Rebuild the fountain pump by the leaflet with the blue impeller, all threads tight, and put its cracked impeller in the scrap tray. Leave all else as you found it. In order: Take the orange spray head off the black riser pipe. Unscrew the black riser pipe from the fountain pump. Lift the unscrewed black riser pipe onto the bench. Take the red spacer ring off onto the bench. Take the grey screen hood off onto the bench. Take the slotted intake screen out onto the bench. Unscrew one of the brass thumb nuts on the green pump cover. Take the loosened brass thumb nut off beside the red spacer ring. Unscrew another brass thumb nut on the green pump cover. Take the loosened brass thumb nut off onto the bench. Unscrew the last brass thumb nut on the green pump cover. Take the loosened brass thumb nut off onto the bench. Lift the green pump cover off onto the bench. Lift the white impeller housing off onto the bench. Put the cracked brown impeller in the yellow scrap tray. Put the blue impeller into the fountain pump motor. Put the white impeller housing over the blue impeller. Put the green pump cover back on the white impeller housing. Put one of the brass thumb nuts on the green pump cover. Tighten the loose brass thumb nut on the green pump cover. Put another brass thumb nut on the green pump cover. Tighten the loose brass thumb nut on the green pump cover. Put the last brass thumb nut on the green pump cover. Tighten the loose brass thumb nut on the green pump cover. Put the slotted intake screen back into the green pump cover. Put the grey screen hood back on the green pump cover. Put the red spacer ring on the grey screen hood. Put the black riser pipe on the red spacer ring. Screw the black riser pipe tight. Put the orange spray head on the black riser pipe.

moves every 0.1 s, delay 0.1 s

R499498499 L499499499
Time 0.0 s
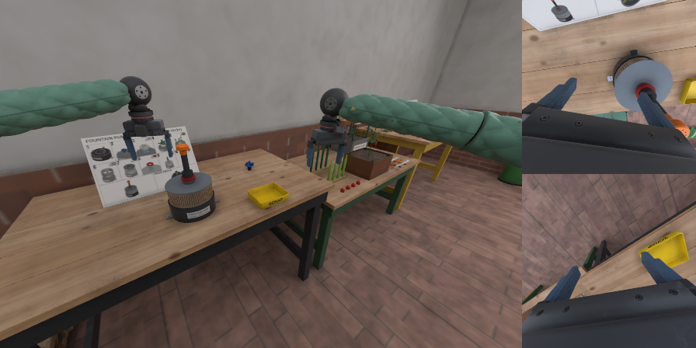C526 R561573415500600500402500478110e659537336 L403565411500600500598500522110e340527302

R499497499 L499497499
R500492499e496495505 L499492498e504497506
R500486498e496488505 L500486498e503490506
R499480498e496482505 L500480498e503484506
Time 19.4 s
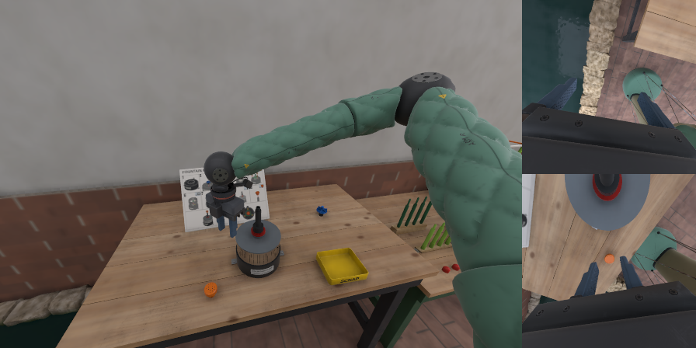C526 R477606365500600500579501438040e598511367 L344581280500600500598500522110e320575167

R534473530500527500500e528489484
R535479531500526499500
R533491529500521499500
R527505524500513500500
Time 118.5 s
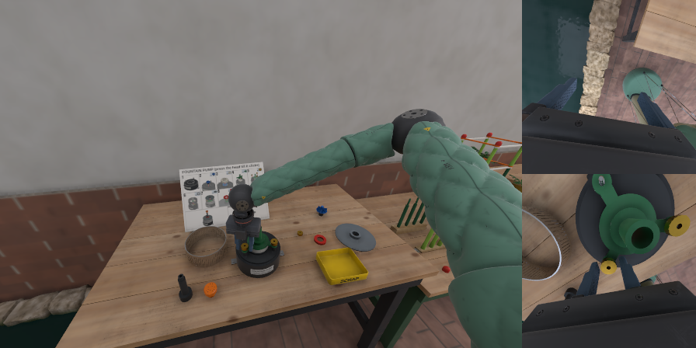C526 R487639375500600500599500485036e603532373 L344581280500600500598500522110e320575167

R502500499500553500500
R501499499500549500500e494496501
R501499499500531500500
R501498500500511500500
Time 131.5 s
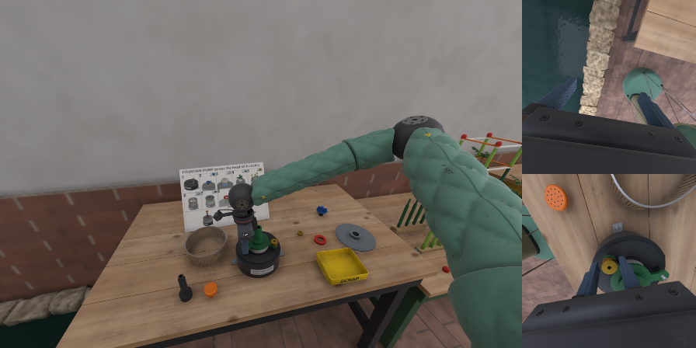C526 R487638375500600500489500599036e605536373 L344582280500600500598500522110e320576167

R501500499500554500500
R501499499500554500500e496497501
R501498500500553501500
R501498500501554500500
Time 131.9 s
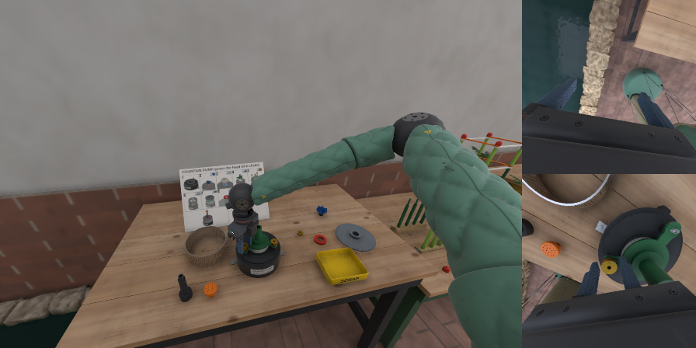C526 R487638375500600499556500583036e604534373 L344581280500600500598500522110e320575167

R501499499500553500500e493498502
R501499499500553500500
R501499499500554500500e493496501
R501500499500553500500
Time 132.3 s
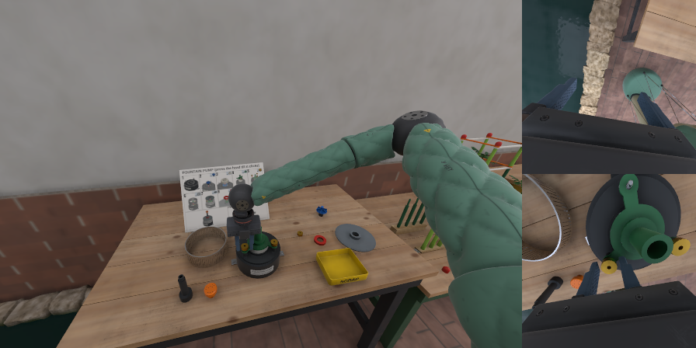C526 R487639375500600500600500504036e603533373 L344582280500600500598500522110e320575167

R501499500500553500500
R502499500500549500500e494496501
R502499499500530500500
R501498499500510500500
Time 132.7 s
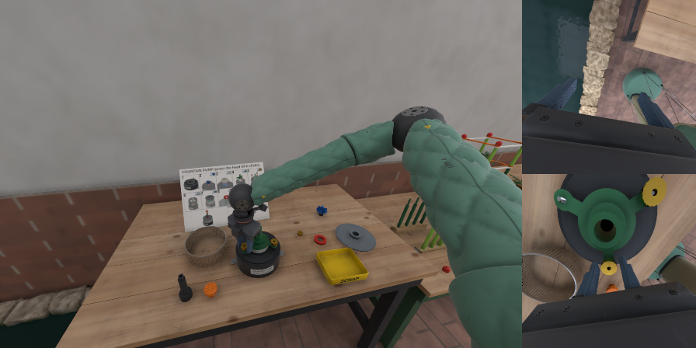C526 R487638375500600500576500435036e602530372 L344581280500600500598500522110e320575167

hold
R501499499500500500464
hold
hold
hold
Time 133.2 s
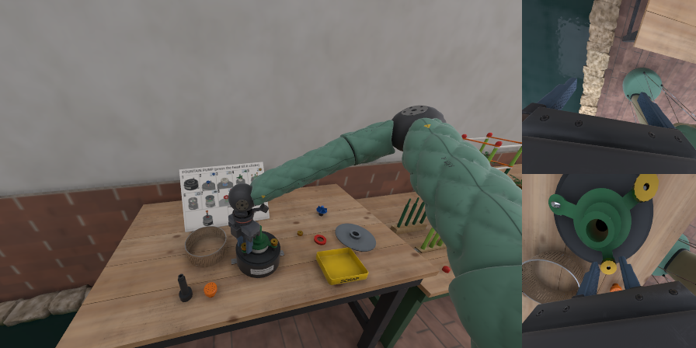C526 R487638375500600500574500432032e602529372 L344581280500600500598500522110e320575167

hold
hold
R502498499500496500500
R502498499500477500500
R501498499500457500500
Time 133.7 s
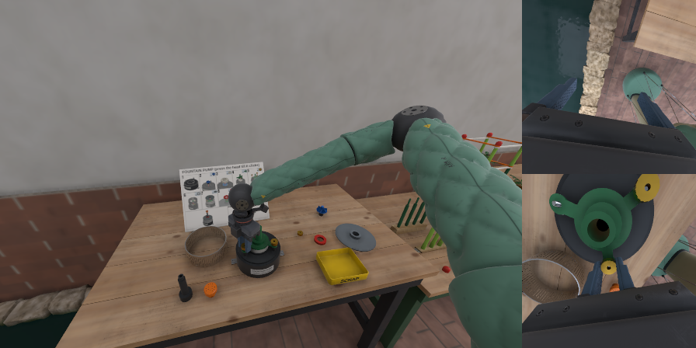C526 R487638375500600500575500434024e602530372 L344581280500600500598500522110e320575167

R501498499500448500500e498507503
R501498499500448500500
R501498499500447500500e498504502
R501498499500447501500
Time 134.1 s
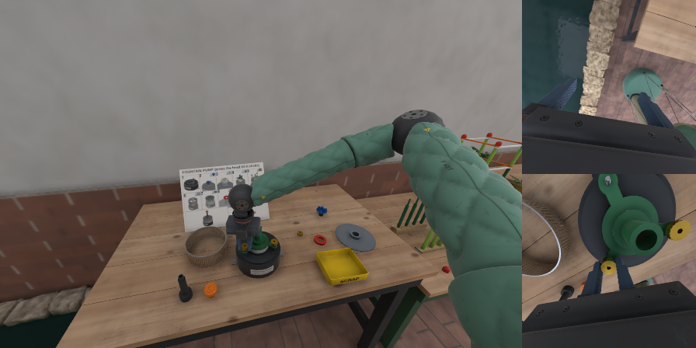C526 R487639375500600500600500491024e603532373 L344581280500600500598500522110e320575167

R501498499500446500500e498505502
R501498499500447500500
R501498499500447501500e497506502
R501498499500445501500
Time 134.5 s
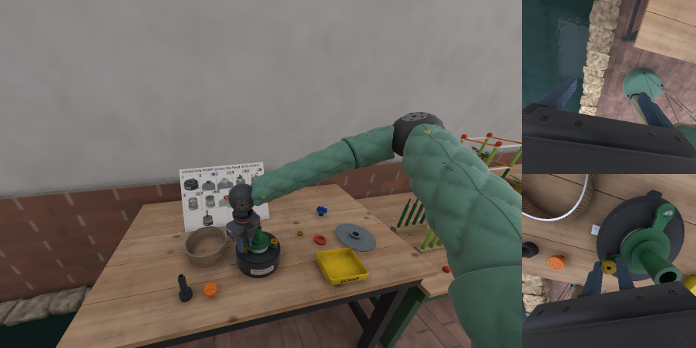C526 R487638375500600500569500573024e604534373 L344581280500600500598500522110e320575167

R501498499500446500500e497505502
R501498499500447500500
R501498499500446500500e498505502
R501498499500446500500
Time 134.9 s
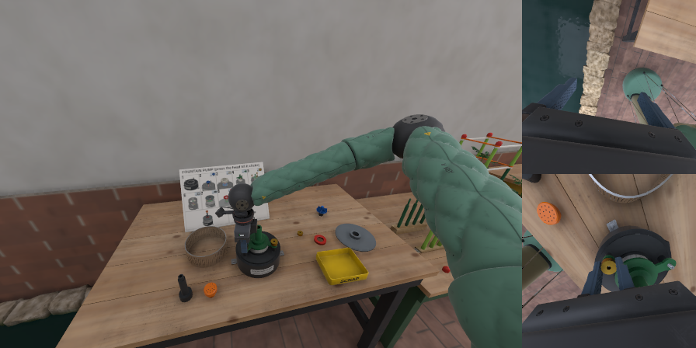C526 R487638375500600500493500600024e605535373 L344581280500600500598500522110e320575167

R501498499499446500500e497504502
R501497499499447500500
R501497498500447500500e497504502
R501497498500446500500
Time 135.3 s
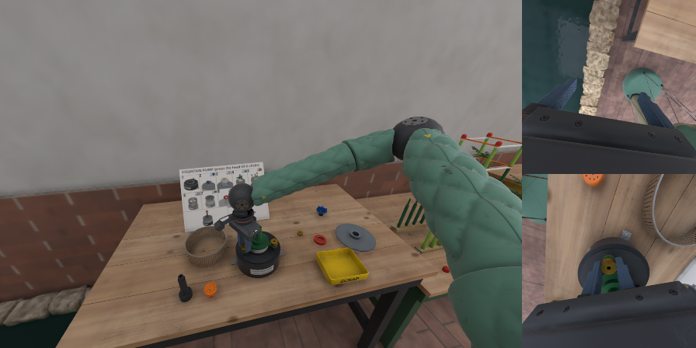C526 R487638375500600500429500570024e605537373 L344581280500600500598500522110e320575167

R501497498499447500500e497503502
R501496498500446500500
R501496498500446500500
R501496498499447500500e496504502
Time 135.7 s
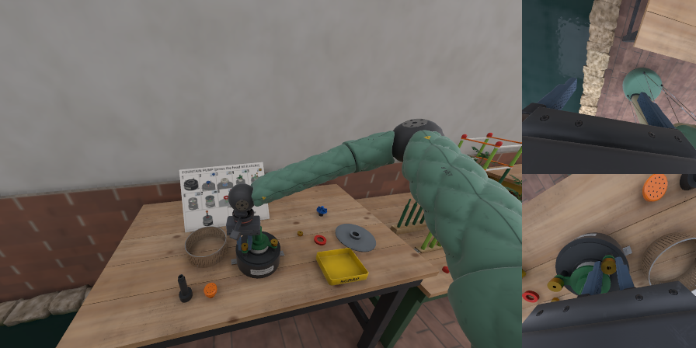C526 R487638375500600500401500486024e606538373 L344582280500600500598500522110e320576166

R502496498500447500500e496500501
R502495498500450500500e496501501
R502495499500469499500
hold
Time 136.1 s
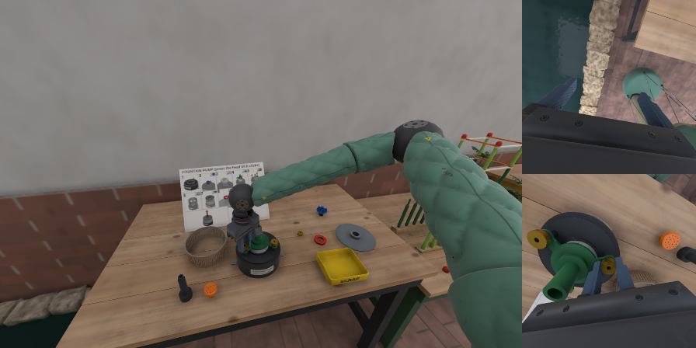C526 R487638375500600500441500419024e606538373 L344582280500600500598500522110e320576166

R502495499500499500500
hold
R502495499500500500512
hold
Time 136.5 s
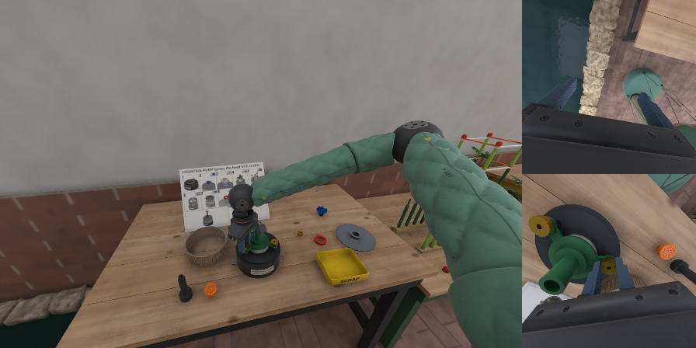C526 R487638375500600500449500414024e606539373 L344582280500600500598500522110e320576166

hold
hold
R501500499500505499500
R501500500500523500500
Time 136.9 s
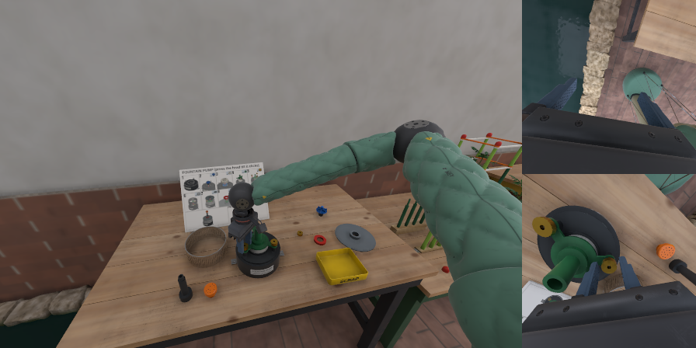C526 R487637375500600500448500415036e606538373 L344582280500600500598500522110e320576167

R501500500500543500500e495502502
R501499499500552500500
R501499499500553500500e496497501
R502499499500554500500
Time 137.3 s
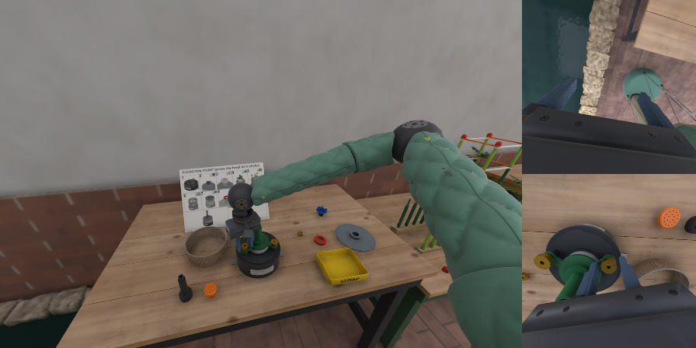C526 R487638375501600500407501463036e606538373 L344582280500600500598500522110e320575167

R501498499500553500500
R500498499500554501500e496498501
R501499499500554501500
R501499499500554500500
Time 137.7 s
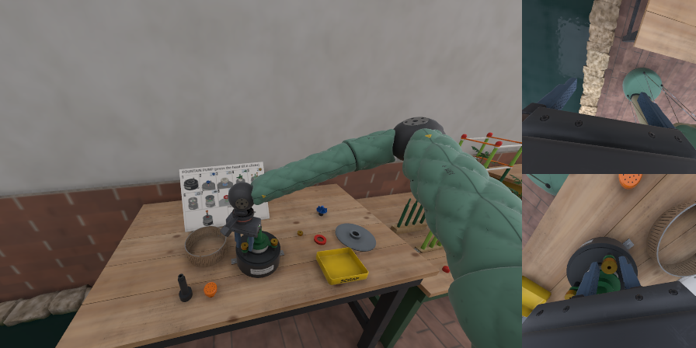C526 R487637375500600499409500541036e605536373 L344581280500600500598500522110e320575167

R501499499500554500500e494499502
R501499500500553500500
R501499499500554500500e495497501
R501500499500553500500
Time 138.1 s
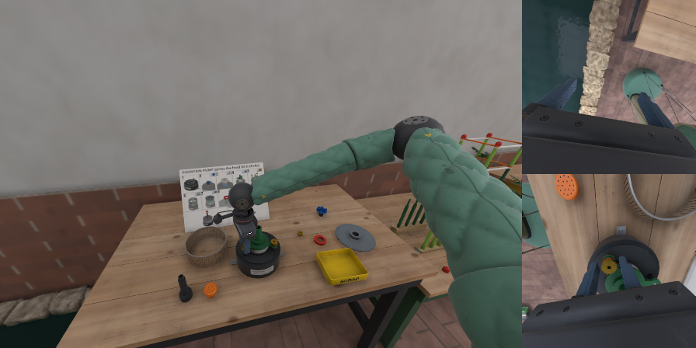C526 R487638375500600499469501595036e605536373 L344582280500600500598500522110e320575167

R501498499500553500500
R501499499500554500500e493498502
R501499499500553500500
R501499500501553500500e494496501
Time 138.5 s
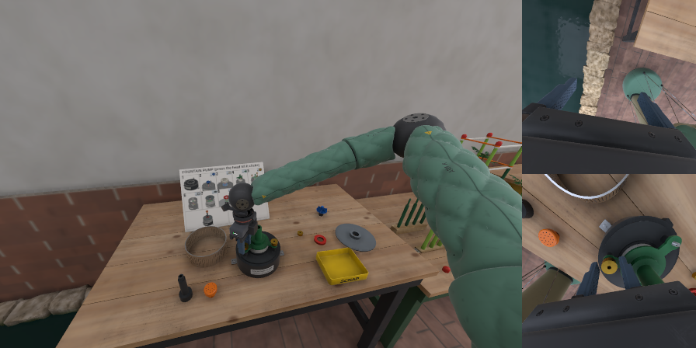C526 R487638375500600499548501588036e604534373 L344582280500600500598500522110e320576167

R501499500501554500500
R501498499500554500500e494499502
R502499499500552500500
R502500499500553500500e493496501
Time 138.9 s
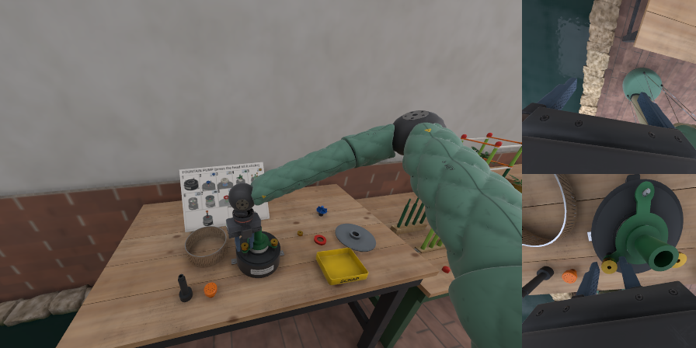C526 R487638375500600500597500525036e604533373 L344582280500600500598500522110e320576167

R501500499500554500500
R500498500500553500500
R501498500500550500500e494498502
R502499499500530500500
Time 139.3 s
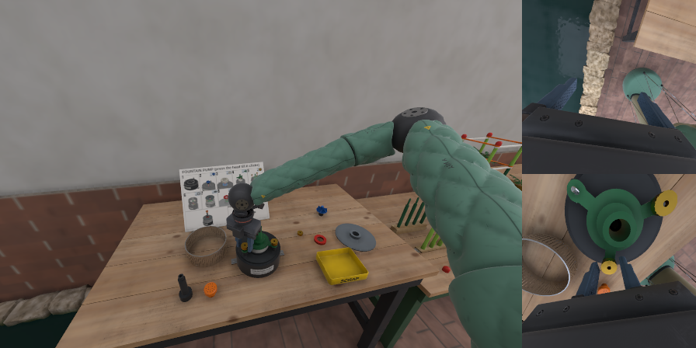C526 R487638375500600500585500447036e603531373 L344581280500600500598500522110e320575167

R501499499500510500500
R501499499
R501498499500500500464
hold
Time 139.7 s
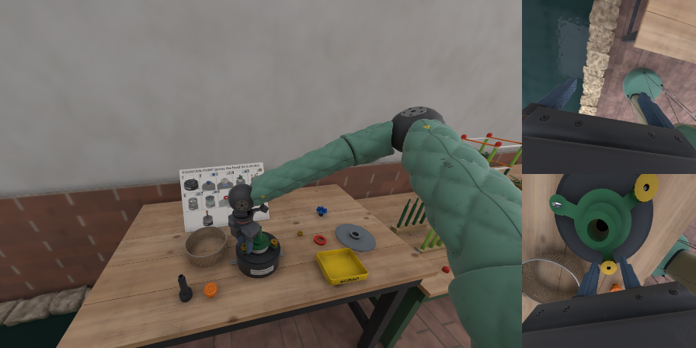C526 R487638375500600500574500432036e602530373 L344582280500600500598500522110e320575167

hold
hold
R501499499500496500500
R501499499500477500500
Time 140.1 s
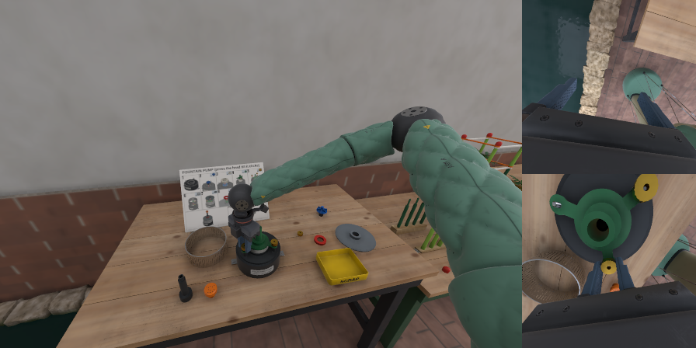C526 R487638375500600500574500433025e602530373 L344582280500600500598500522110e320575167

R501499499500457501500e499504501
R501499499500449501500
R501499499500447500500
R501499499500446500500e499508503
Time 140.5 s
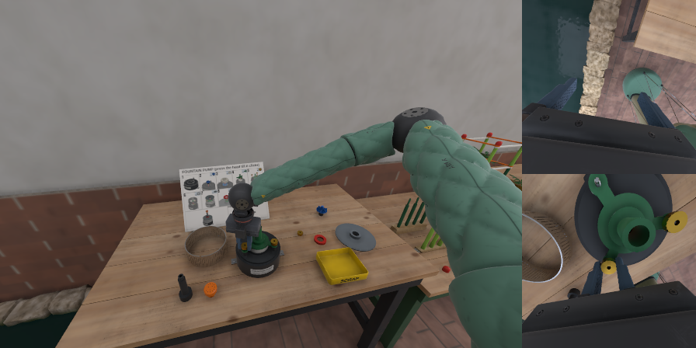C526 R487638375500600500600500490025e603531373 L344581280500600500598500522110e320575167

R501499499500446501500e498505502
R501499499500447501500
R501499499500447500500e500505502
R501499499500448500500
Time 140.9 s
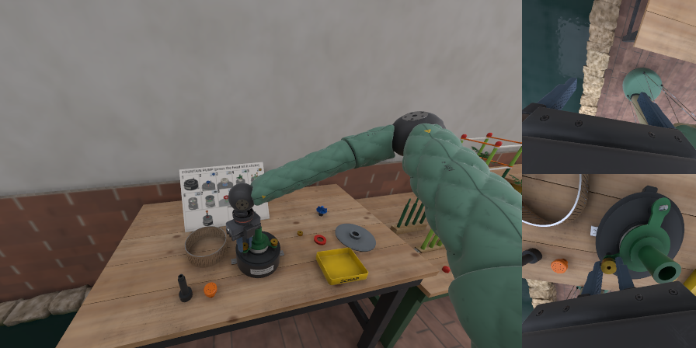C526 R487638375500600500575500566025e604533373 L344581280500600500598500522110e320575167

R501499499500446501500e499506502
R501499499500447501500
R501499499500448500500
R501499499500446500500e497506502
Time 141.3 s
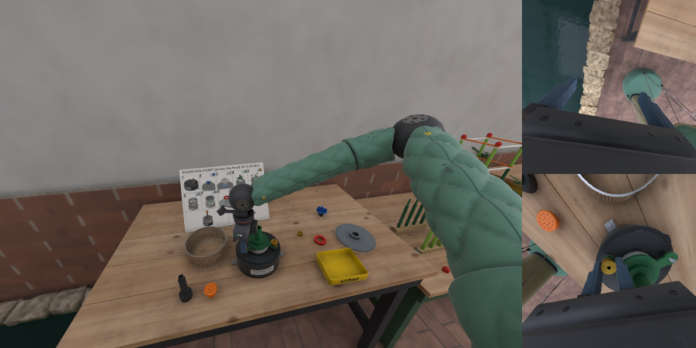C526 R488638375500600500504500600024e605535373 L344582280500600500598500522110e320575167

R501498499500446500500
R501498499500446500500e497504502
R501498499500447500500
R501498498500448500500e496504502
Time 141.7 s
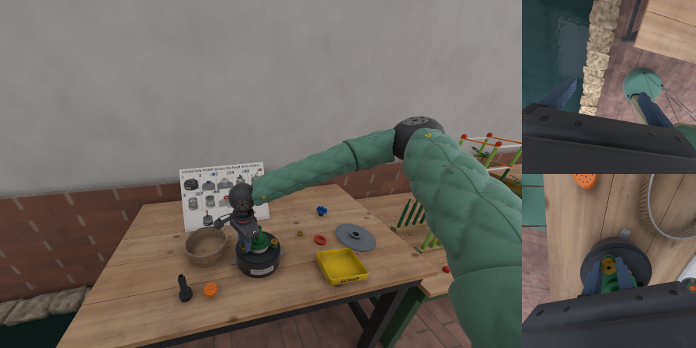C526 R487638375500600500429500570024e605536373 L344582280500600500598500522110e320576167

R501497498500447500500
R501497498500446500500e496505502
R501497498500447500500
R501497498500447500500e496503502
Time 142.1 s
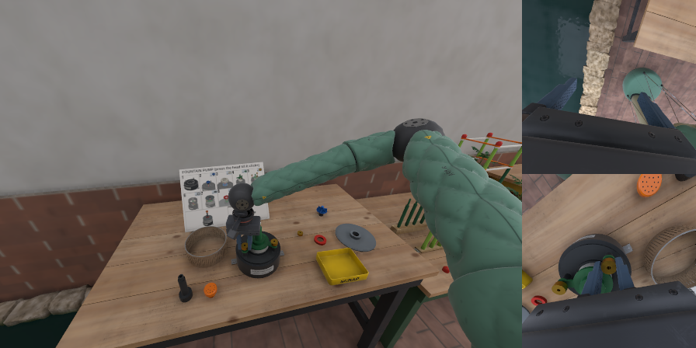C526 R487638375500600500400500496024e606537373 L344582280500600500598500522110e320576166

R501496498500448500500
R501496498500447500500
R502498499500450499500e496504502
R502499499500470499500
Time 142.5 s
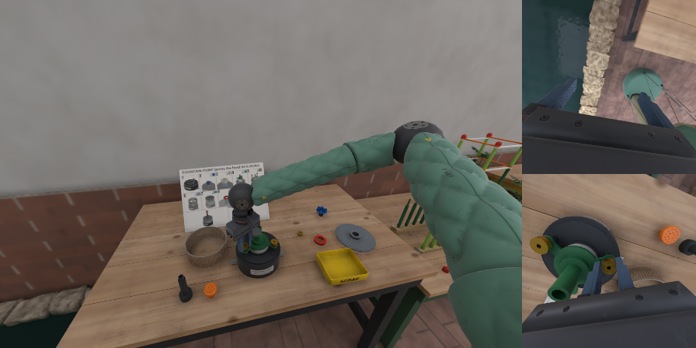C526 R487638375500600501434501425024e606539373 L344582280500600500598500522110e320576167

R501499499499490500500
hold
hold
R502488499
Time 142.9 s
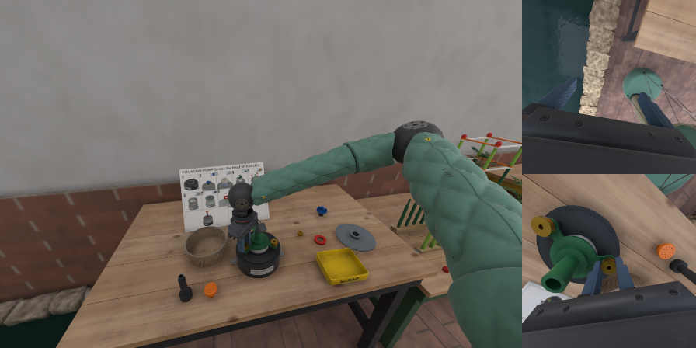C526 R487637375500600500448500414024e606539373 L344582280500600500598500522110e320575167

R503476500500503500500
R507464501501514500500e507480493
R513456504500526500500e513475489
R524460508500536500500e521481486
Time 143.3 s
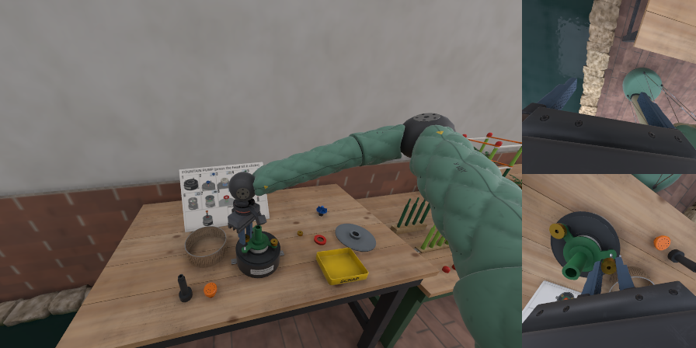C526 R489626375500600501436501423024e609534371 L344581280500600500598500522110e320575167

R535472513500543500500e530488483
R543487516500545500500e534496482
R546499517500546500500e535501482
R545509517500545500500e531506484
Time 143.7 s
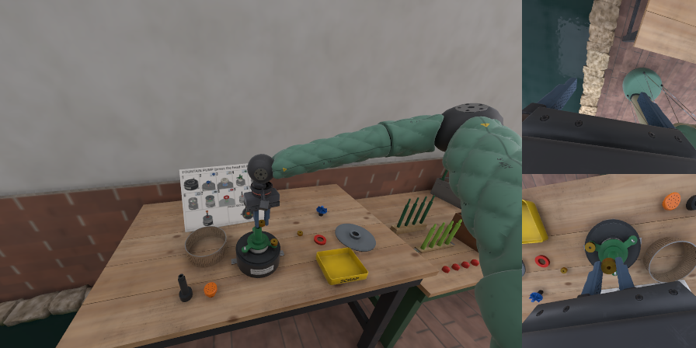C526 R505616382500600500402500478024e623527363 L344581280500600500598500522110e320575167

R543515516500545500500e527511486
R541520515500545500500e525513487
R540524515500544500500e522513488
R539527514500544500500e520514489
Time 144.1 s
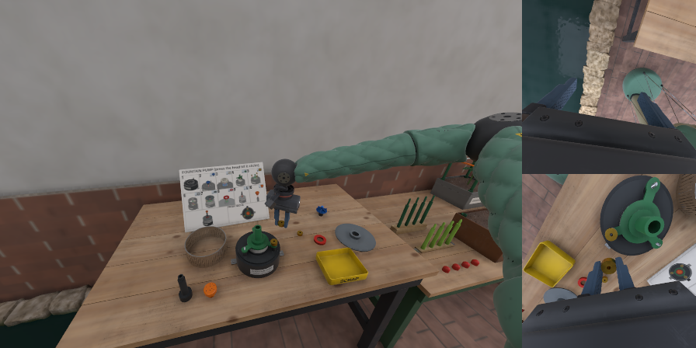C526 R523624389500600499411500545024e637531355 L344581280500600500598500522110e319575167

R538529514500546499500e518517491
R536531513500546500500e515517492
R534535512501545500500e513516493
R531538511501544500500e509518496
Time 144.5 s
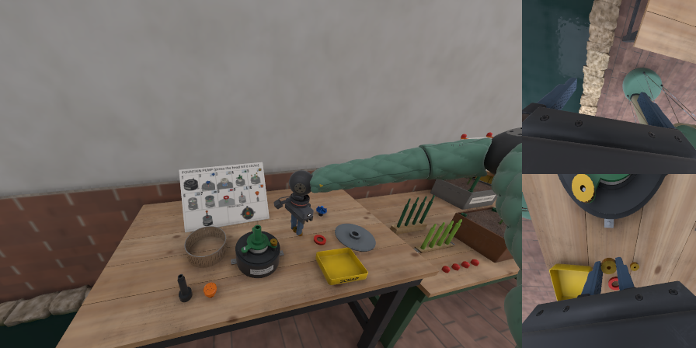C526 R539638396500600499461501592024e647538350 L344581280500600500598500522110e319575167

R526539510500540500500
R519541506500528500500
R512539504501514500500
R506528501501505500500e498519505
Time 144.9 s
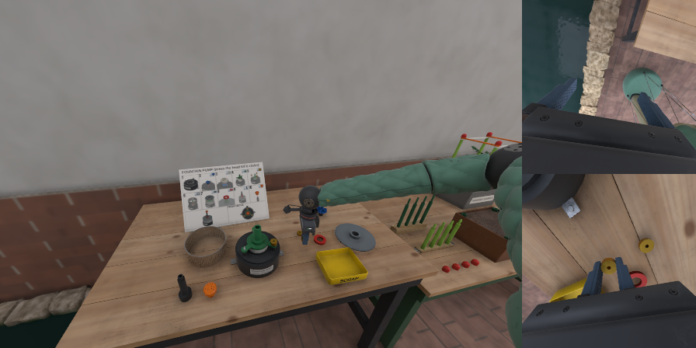C526 R548656400500600499510501599024e650546348 L343581280500600500598500522110e319575167

R502517499e500520503
R501507499e498514503
hold
hold
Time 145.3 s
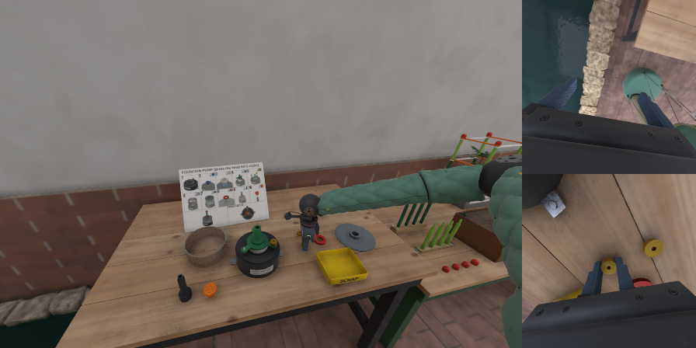C526 R549663400500600500513500599024e651553349 L343581280500600500598500522110e319575167

hold
R501499499500500500516
hold
hold
hold
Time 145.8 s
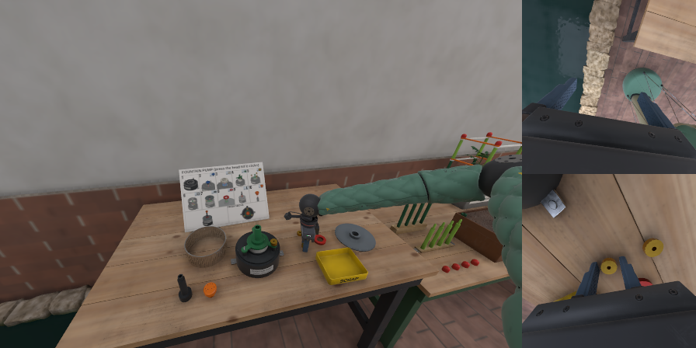C526 R549663400500600500513500599037e651553349 L343581280500600500598500522110e319575167

R501492500
R501480500500501500500
R499471498500510500500
R495468496500526500500
